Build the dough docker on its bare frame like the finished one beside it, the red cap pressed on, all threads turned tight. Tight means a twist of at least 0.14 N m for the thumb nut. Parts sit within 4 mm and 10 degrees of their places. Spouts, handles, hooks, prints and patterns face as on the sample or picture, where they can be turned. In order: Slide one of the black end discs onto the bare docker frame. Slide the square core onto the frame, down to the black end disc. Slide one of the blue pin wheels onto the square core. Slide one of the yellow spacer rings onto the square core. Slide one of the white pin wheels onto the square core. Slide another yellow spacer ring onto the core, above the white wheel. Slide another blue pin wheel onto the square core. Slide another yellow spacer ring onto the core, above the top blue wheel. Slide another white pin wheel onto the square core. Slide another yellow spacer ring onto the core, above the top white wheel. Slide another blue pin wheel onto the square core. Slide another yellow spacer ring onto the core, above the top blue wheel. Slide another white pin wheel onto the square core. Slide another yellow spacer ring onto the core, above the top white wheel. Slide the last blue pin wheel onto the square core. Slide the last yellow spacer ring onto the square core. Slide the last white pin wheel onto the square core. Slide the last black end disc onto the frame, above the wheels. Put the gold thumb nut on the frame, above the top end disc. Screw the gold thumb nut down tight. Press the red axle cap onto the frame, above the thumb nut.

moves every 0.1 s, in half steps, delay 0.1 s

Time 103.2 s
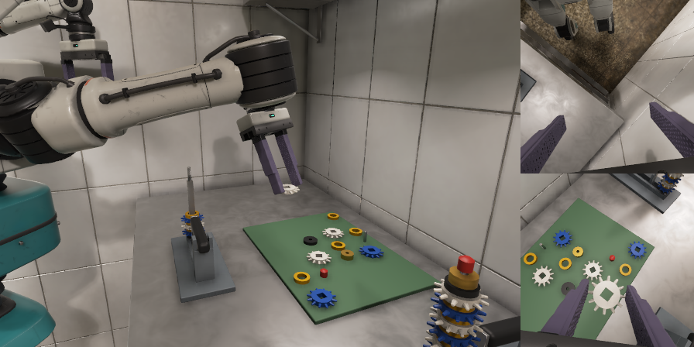C517 R515559418533590473435501424056e500498362 L381520482500600500408500539128e309472474

R404470528e486462548
R402472529e480452552
R402474529e473444554
R402476528e468446556
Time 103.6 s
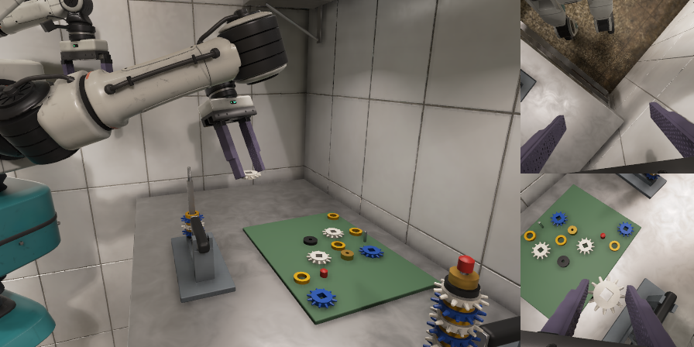C517 R491552425533590472435501424056e497490372 L381520482500600500408500539128e309472474

R402476528e465454560
R402480529e459454559
R404484528e450450558
R416492524e458464550
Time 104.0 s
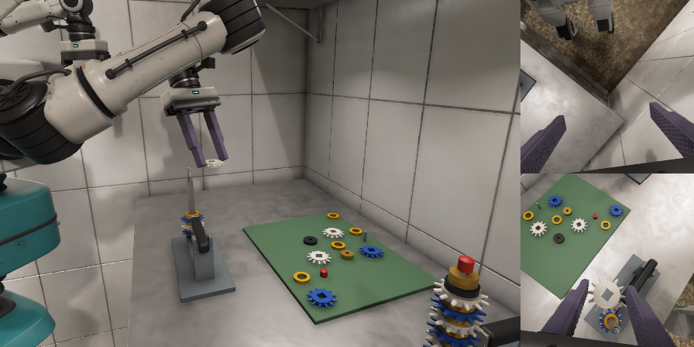C517 R470547431533590472434501424056e489478385 L381520482500600500408500539128e309472474

R437502519e470484540
R464508512
R485504505
hold
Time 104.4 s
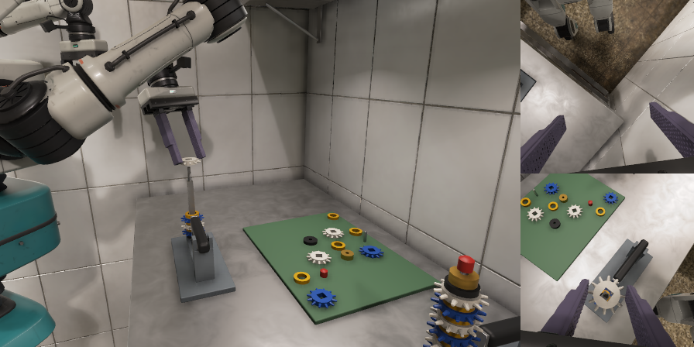C517 R458547434532590472434500425056e482473394 L381520482500600500408500539128e309472474

R500500500
hold
R500512500
R500532500
R500544500500502500500
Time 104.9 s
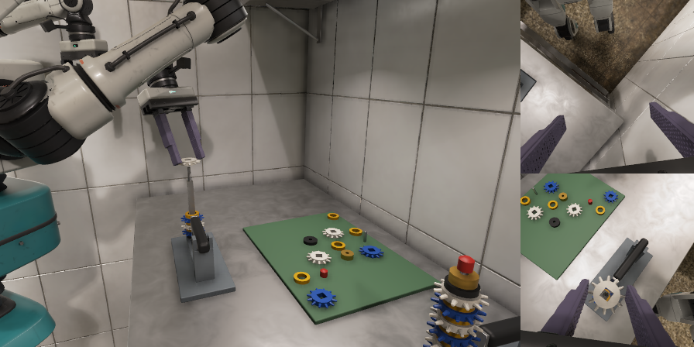C517 R458548434532591472434500425056e482474395 L381520482500600500408500539128e309472474

R500546500
R500538500
R500526500
R500514500
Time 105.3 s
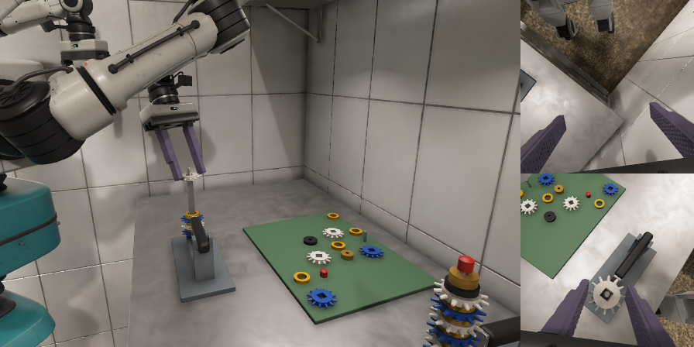C517 R458557434532590472434500425056e483478397 L381520482500600500408500539128e309472474

hold
R500500500
hold
hold
R500516500e499500504
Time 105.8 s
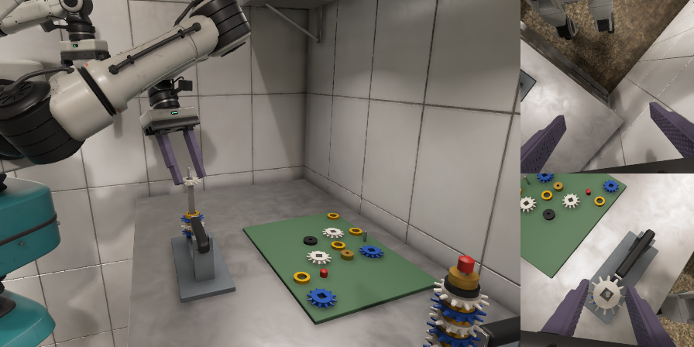C517 R458559434532591472434500425056e483479397 L381520482500600500408500539128e309472474

R500534500e499506508
R500550500
R500560500
R500560500
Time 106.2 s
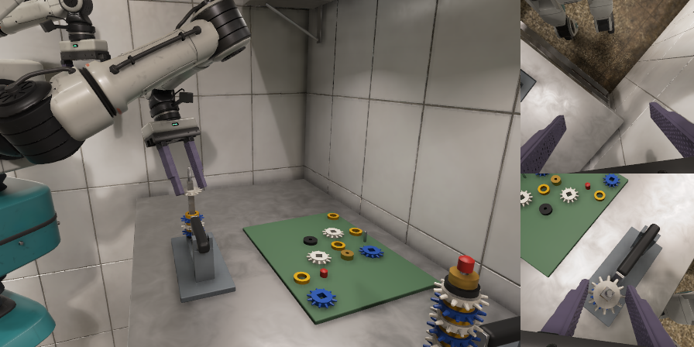C517 R458568434532590472434500425056e483481399 L381520482500600500408500539128e309472474

R500554500
R500540500
R500524500
R500512500
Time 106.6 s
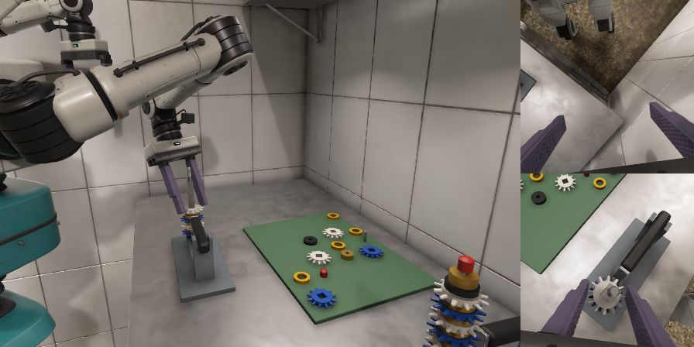C517 R458578434532590472434500425056e484487403 L381520482500600500408500539128e309472474

hold
hold
R499500502500500500511
hold
R500500500
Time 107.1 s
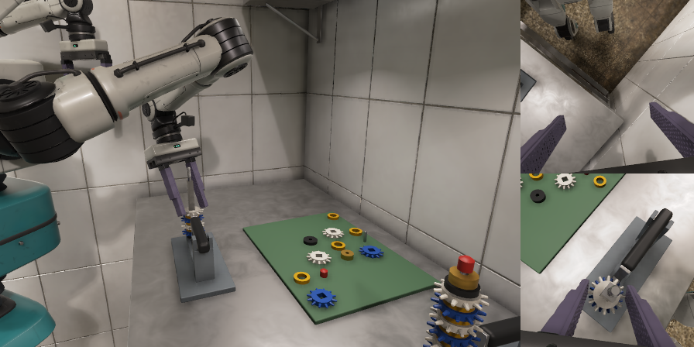C517 R458579434532591472434500425056e484487403 L381520482500600500408500539128e309472474

hold
hold
hold
R500496500
R500476500e499482491
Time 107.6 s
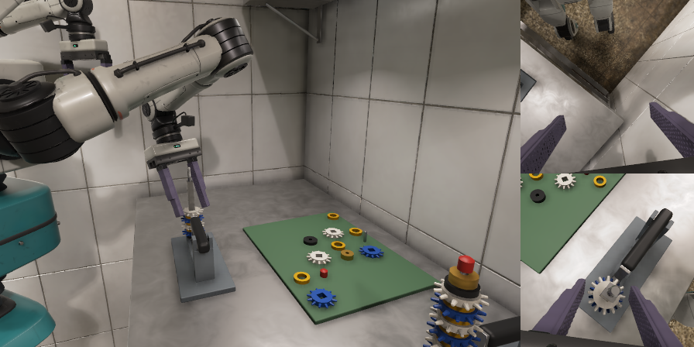C517 R458579434532591472434500425067e484487403 L381520482500600500408500539128e309472474

R500450500e497470484
R500424500e498464476
R503406499e498462471
R510402495e499460463
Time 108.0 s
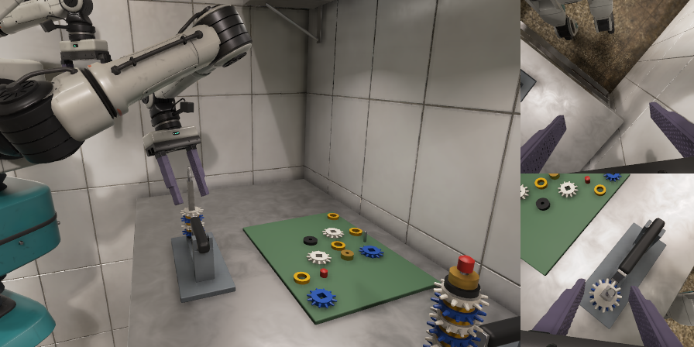C517 R458569434532591472434500425067e483482400 L381520482500600500408500539128e309472474

R522410487
R548444469498498499500
R575484453
R586518447500498500500e545528419
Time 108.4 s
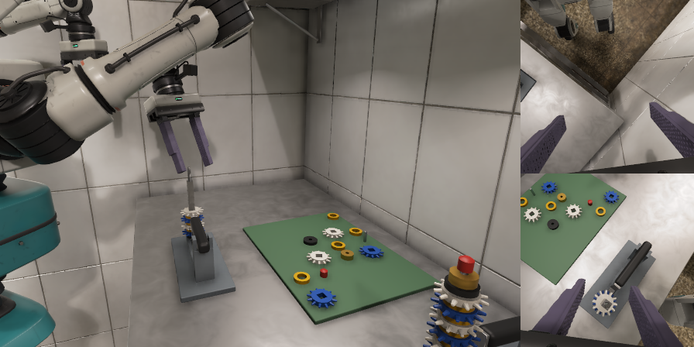C517 R464550431532591472434500425067e486476390 L381520482500600500408500539128e309472474

R584534446500498500500
R581542449
R579548453498498499500
R577554454
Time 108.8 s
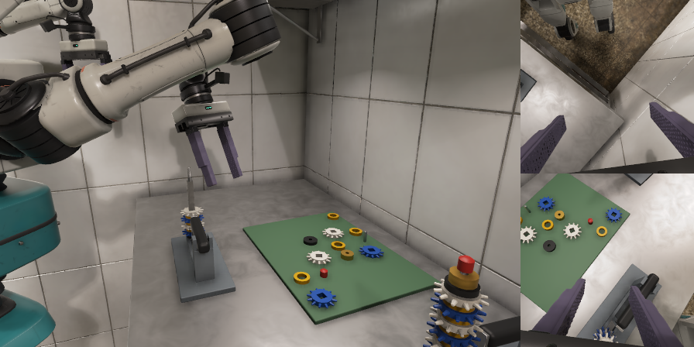C517 R482557419531591473435500424067e496485372 L381520482500600500408500539128e309472474

R575556453499496497500e518546430
R572556454e514558433
R572558456501498498500e510566433
R572562456e503566439
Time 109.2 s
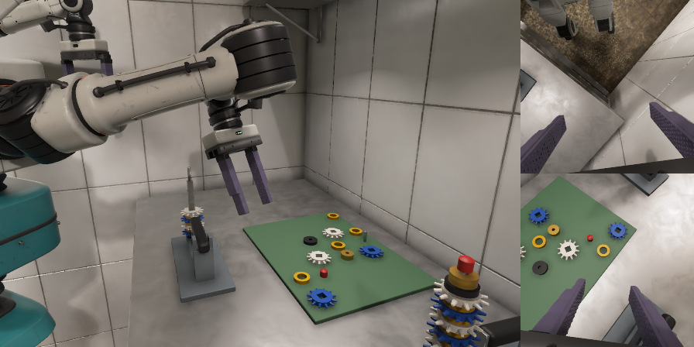C517 R499569409532591473437500422067e500497356 L381520482500600500408500539128e309472474

R571564458501498498500e498560442
R569564459e495550449
R561564463501498498500
R547556473
